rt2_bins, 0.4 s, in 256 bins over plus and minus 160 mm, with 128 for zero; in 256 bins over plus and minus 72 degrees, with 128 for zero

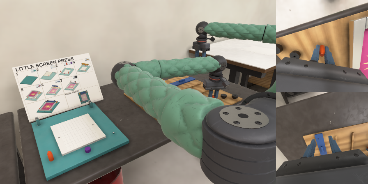R 885 -442 888, 0 0 -100, -100 -8 0, 44. L 588 -270 769, 0 0 -100, 42 91 0, 17. Base. Camera -89 522 1322, 80 -40 -45, -46 -88 -5

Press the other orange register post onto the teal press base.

0 128 128 128 128 128 128 154 129 151 176 128 128 128 255 128 128 128
